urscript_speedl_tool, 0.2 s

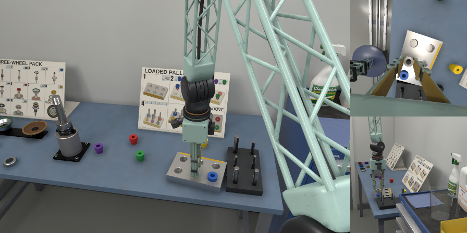R 62 744 750, 0 100 0, 17 0 99, 36. Base. Camera 816, -1 56 83, 100 2 0

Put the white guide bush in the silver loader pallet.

speedl(in_tool([0.002, -0.001, 0.025, 0.00, 0.00, 0.00]), a=5)
rq_move(216)
set_base([0.000, 0.000, 0.00])
